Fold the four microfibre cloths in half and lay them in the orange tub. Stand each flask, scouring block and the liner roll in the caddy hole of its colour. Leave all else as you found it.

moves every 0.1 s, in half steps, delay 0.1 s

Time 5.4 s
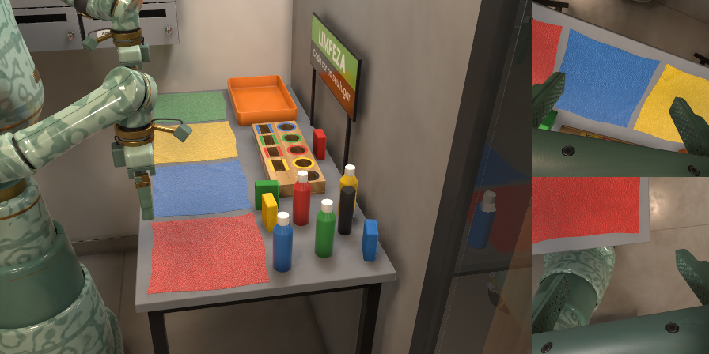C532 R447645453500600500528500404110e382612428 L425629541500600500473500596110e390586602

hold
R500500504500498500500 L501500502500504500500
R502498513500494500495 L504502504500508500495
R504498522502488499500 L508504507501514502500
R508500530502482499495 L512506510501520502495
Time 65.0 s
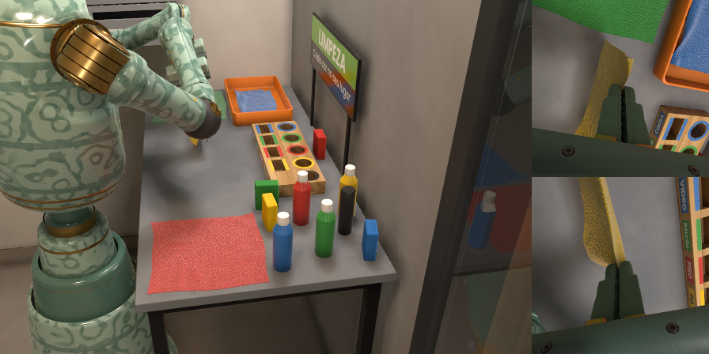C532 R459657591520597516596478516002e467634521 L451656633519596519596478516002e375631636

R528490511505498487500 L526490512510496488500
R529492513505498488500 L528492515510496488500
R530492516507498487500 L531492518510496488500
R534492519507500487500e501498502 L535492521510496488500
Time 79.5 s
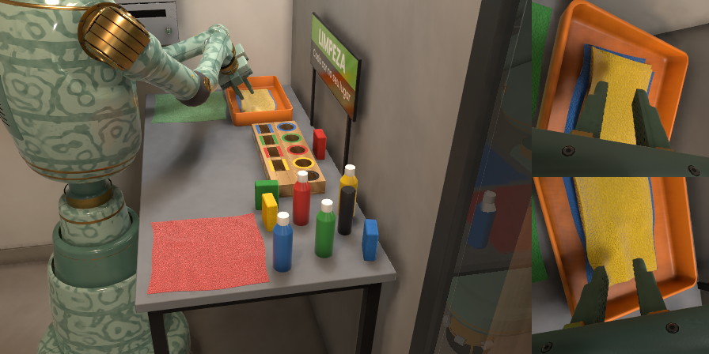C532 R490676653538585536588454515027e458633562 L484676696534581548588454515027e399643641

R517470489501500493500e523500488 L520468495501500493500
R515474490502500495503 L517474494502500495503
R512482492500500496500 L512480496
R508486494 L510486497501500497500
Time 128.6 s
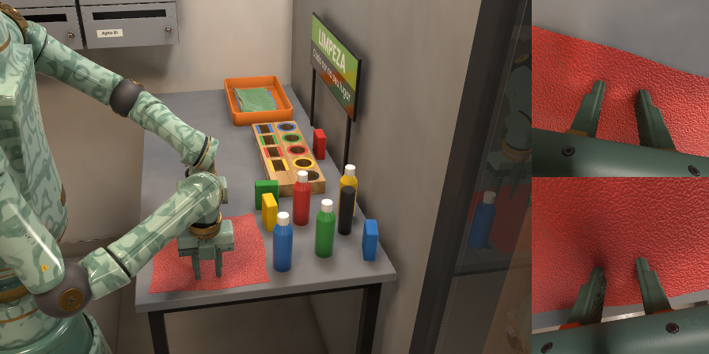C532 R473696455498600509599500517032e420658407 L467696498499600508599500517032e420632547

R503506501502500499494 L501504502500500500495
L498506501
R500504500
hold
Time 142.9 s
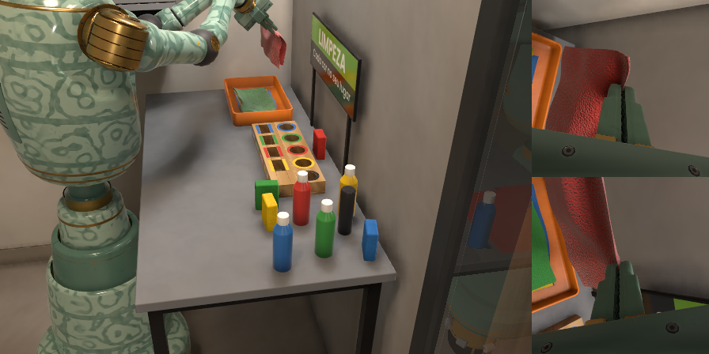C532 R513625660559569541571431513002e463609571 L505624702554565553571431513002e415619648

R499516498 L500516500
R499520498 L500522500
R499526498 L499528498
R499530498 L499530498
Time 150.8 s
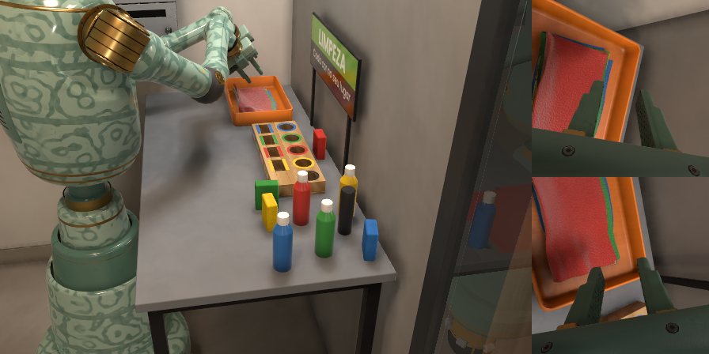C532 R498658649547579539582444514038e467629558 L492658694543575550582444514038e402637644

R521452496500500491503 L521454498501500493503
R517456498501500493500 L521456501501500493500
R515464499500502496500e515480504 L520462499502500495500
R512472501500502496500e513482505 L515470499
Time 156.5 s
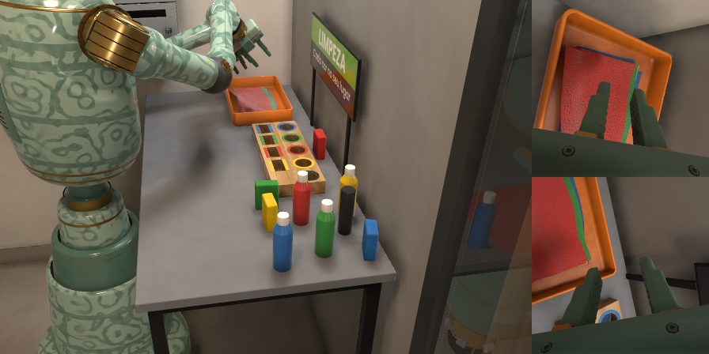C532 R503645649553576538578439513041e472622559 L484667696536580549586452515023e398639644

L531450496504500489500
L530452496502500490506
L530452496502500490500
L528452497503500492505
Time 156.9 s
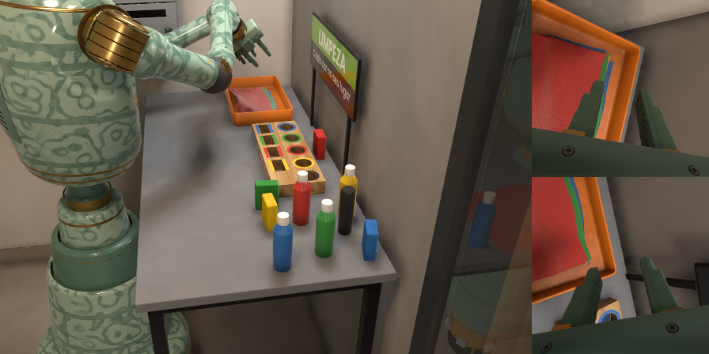C532 R503645649553576538578439513041e472622559 L491657695542576550582445514035e403636644

L524456499501502493500
L521462498501502493500
L517472498502500495500
L513478498
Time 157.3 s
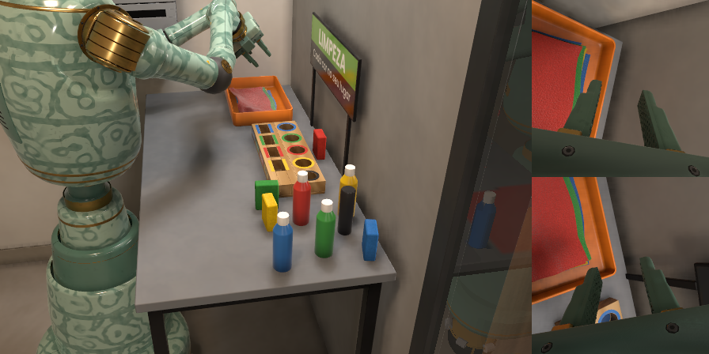C532 R503645649553576538578439513041e472622559 L497647694546573551579440513040e407632645

L506488499501500497500
L500496500499500498503
hold
hold
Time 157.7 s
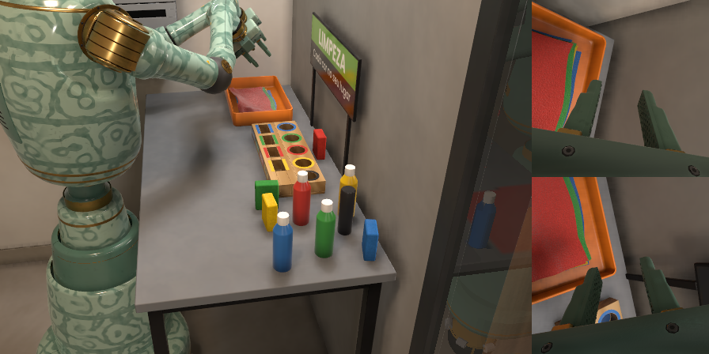C532 R503645649553576538578439513041e472622559 L499645694548572551578439513041e408631645

hold
hold
B498497499
B494489496
B487478492
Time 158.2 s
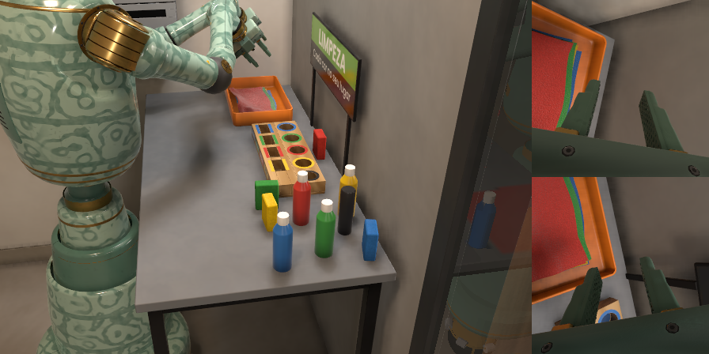C532 R504645649553576538578439513041e472622559 L499645694548572551578439513043e409630644

B482469488
B479465486
B478465487
B481468488
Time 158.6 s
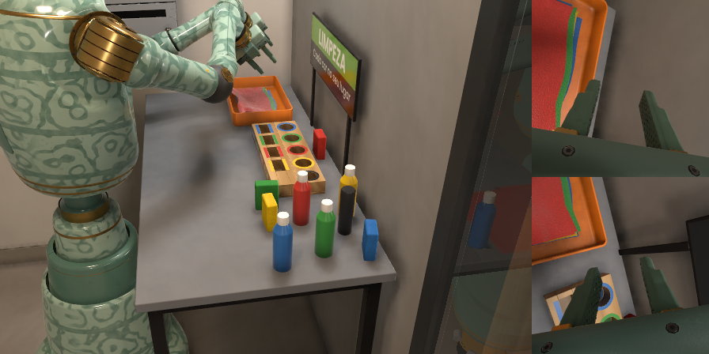C532 R508645630554576537578439510041e473622542 L505645675549572549579439510043e413630629

B486475491
B492487495
L500502504500500500500
hold
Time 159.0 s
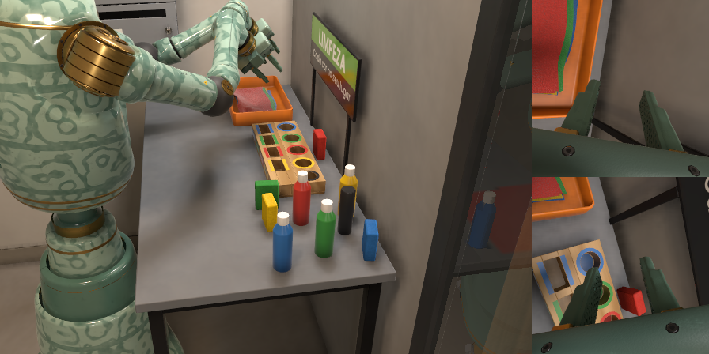C532 R512645613555575535579439508041e474622526 L509644659550572548579439508043e416630616

R499500503
hold
hold
hold
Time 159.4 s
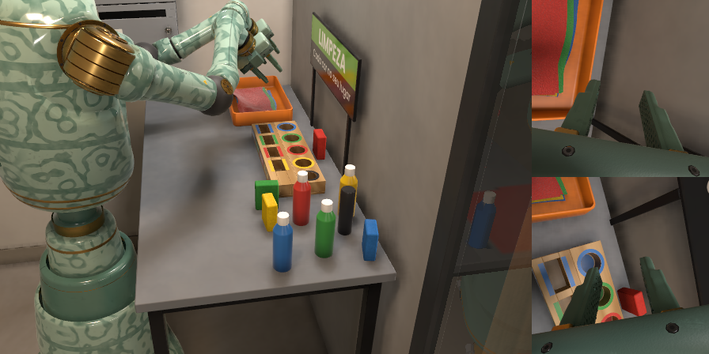C532 R511645615555576535579439508041e474622527 L509645660550572548579439508043e416630616

hold
Le495494512
L499496498e487484533
Le483476546
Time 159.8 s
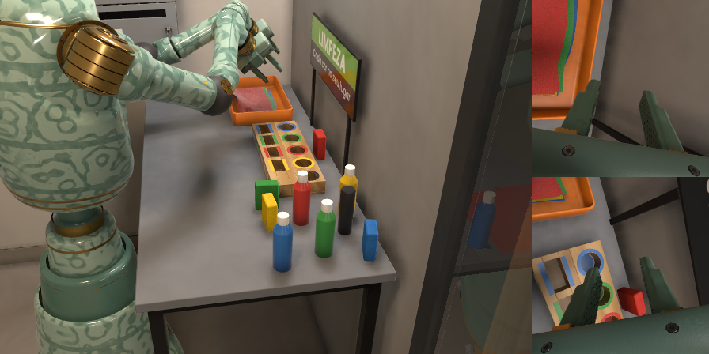C532 R511645615555576535578439508041e474622527 L509645660550572548579439508043e416630617

Le482470549
L500498500e483464546
Le486460543
Le488458539
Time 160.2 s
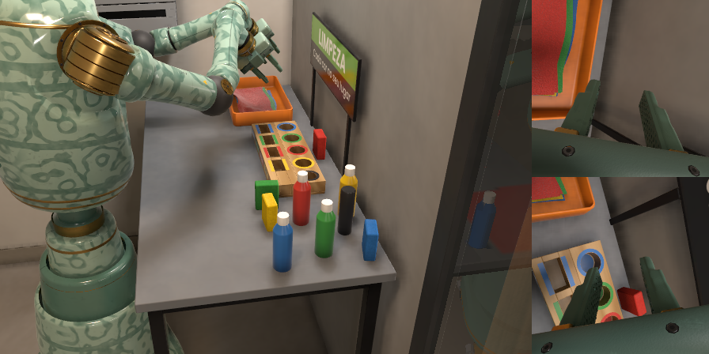C532 R511645615555576535578439508041e474622527 L509645660550572548579439508043e412624627

Le489456537
L500498500e492454533
Le495458525
hold
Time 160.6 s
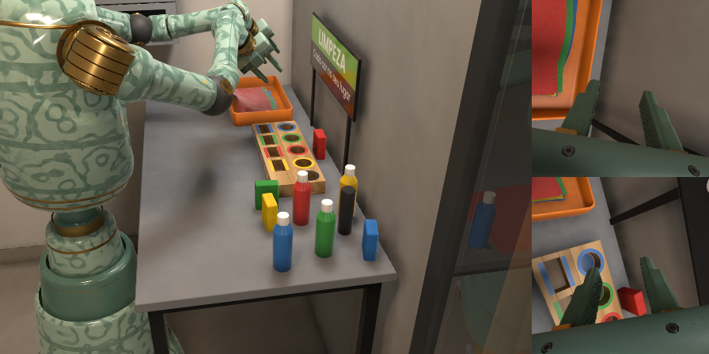C532 R511645615555576535579439508041e474622527 L509645660551572548579439508043e410614635

hold
L499500498500500500500
hold
L499498498
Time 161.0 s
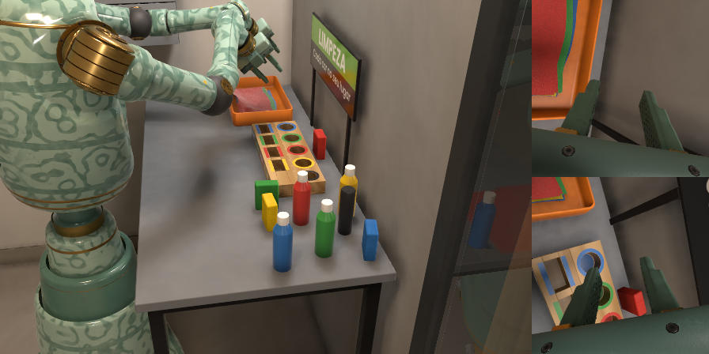C532 R511645615555576535578439508041e474622527 L509645660550572548579439508043e409611637

R501498493 L496498496498502501500
R504498480e498518487 L490500489499504503500
R507500465497498499500e502528477 L482502482499508507500
R514500451496496497500e507534465 L473504473496510511500
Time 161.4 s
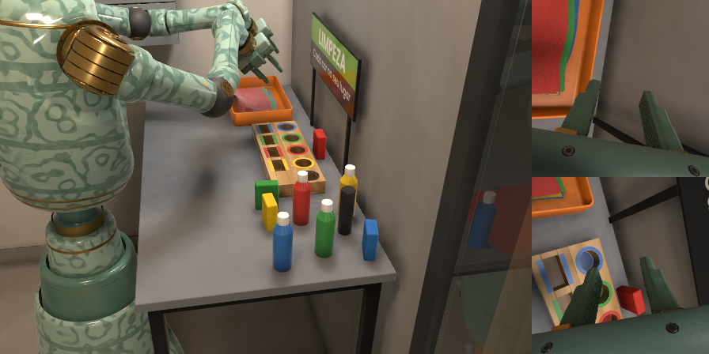C532 R512645613555576535578439508041e474624525 L508645659550573547580440507043e409612637

R518500437496496497500e507540456 L468506467495514513500
R522500427496494500500e506542450 L463508461495516516500
R523500420495494498500e515534441 L457508459493516517500
R523500420495496498500e522526436 L458508456493518517500
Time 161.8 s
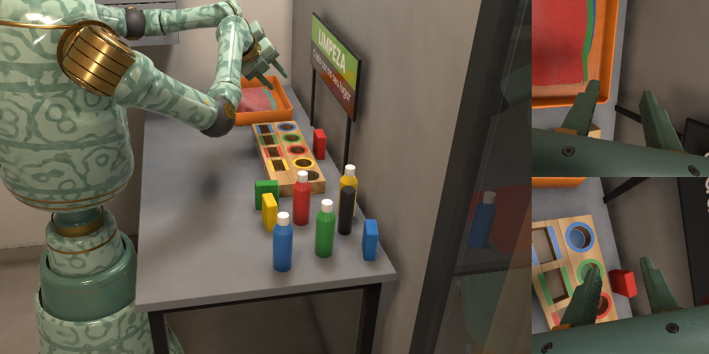C532 R515645600555576535577438514041e476633516 L501646652547579540585448501043e404612640

R524500419495496498500e520524437 L456510457494518519503
R524500419495494498500e515524437 L456510457494518519500
R524500419495494498500e510522435 L456508457491518518500
R523500420495494498500e499522440 L455508455491518518500
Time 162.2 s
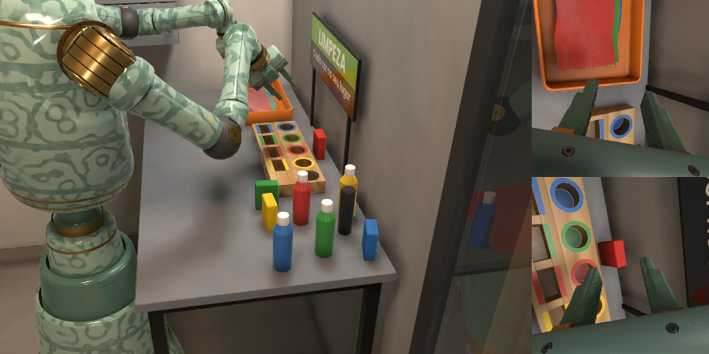C532 R520645582555576535575437519041e479639501 L492649642541586530591459491046e400612642

R522502418495496498500e496522442 L455508455494518519500
R523502420495496498500e491524446 L456508457494518519500
R524502419495494498500e489522447 L456508457494518519500
R524500419494494496500e487520451 L456508457493518517500
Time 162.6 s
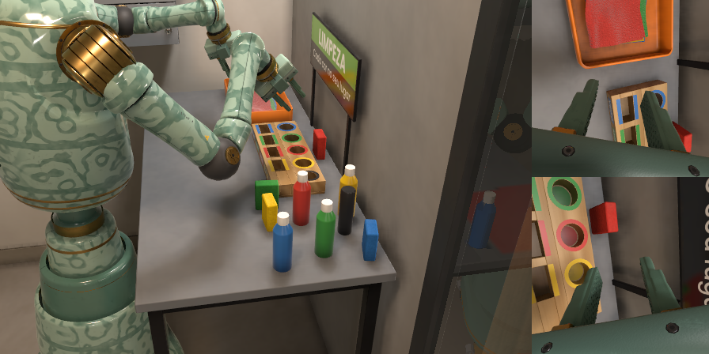C532 R525645564555576535573436525041e479644488 L482650633533592520594471480046e397611644

R523500420494496496500e480520459 L456508457493518517503
R523500420495496498500e474522466 L456508457494518519500
R523500420495494498500e472520471 L456506457494518519500
R523502420495494498500e472518476 L456506457494518519500
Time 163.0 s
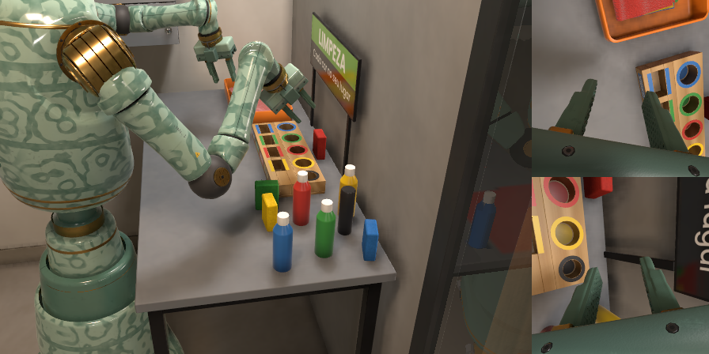C532 R530644546555576535570435530041e474649479 L473652624523597512593482468049e395610645

R523500420495496498500e474516479 L454508458492518520500
R523500420495496498500e476514483 L454508458491516518500
R523502424495496498500e478512491 L456506461493516517500
R520502432495496498500e480510501 L463504465495516516500
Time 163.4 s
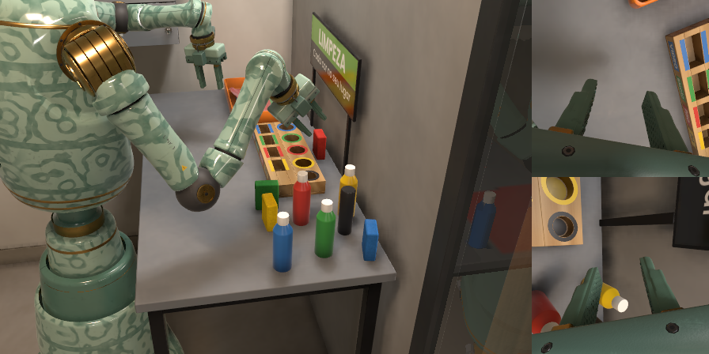C532 R535644528555576534567435536041e468652473 L463654614510599504590492457049e394609646

R516500447497496499500e486508507 L471504472495512513500
R510500462497498499500e489506510 L479504479497508508500
R506502477497498499500e494504510 L485502487498504505500
R502500490 L493500495499502503500
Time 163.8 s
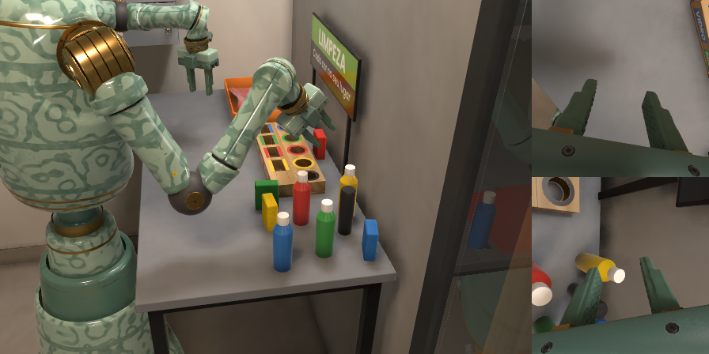C532 R539644516555576534565435540041e465654474 L456655608501600501586499449049e395608646

hold
hold
hold
B500500497
B500500491
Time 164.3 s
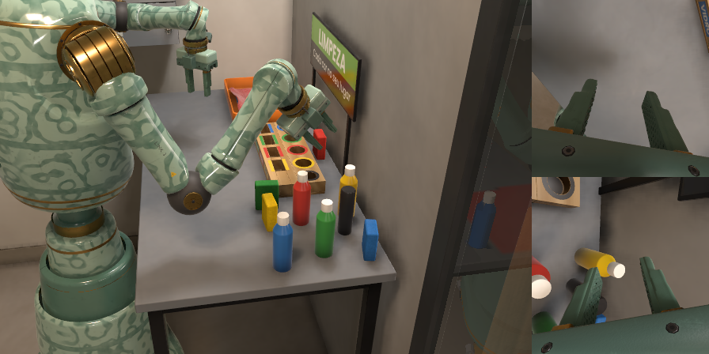C532 R539644515555576534565435540041e464655475 L455655607500600500585500448049e395608646

B501500481
B501501470
B501501461
B501501452
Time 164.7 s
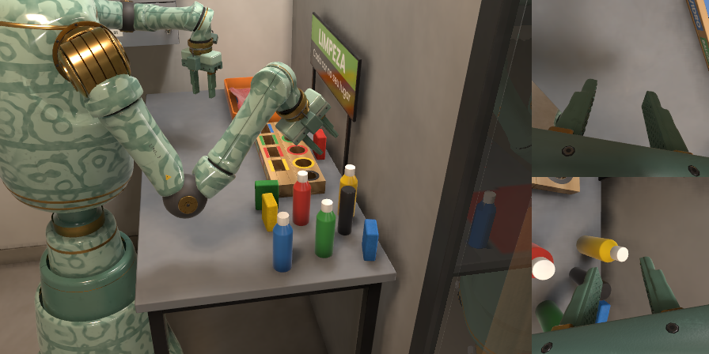C532 R539644506557576531567435537041e462655471 L460655604500600500582500443049e402608646

B502501444
L500498500 B502501437
B502502432
B502502428
